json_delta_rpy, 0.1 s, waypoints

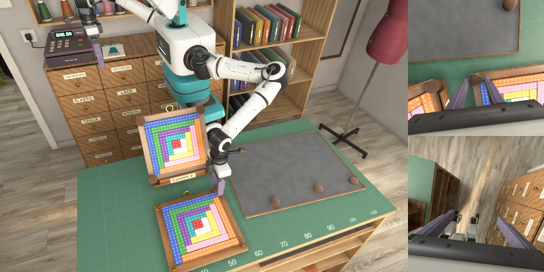R 424 -116 344, 0 0 -100, 0 -100 0, 128. L 144 580 42, 0 0 -100, 11 99 0, 47. Base. Camera 474 1168 939, -31 -67 -68, -91 42 0

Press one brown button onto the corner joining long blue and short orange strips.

{"right": {"position": {"x": -0.2, "y": -0.9, "z": -0.6}}, "left": {"position": {"x": 0.0, "y": -0.6, "z": 0.0}, "rotation": {"roll": -0.2, "pitch": 0.3, "yaw": 0.3}, "grip": 0.35}}
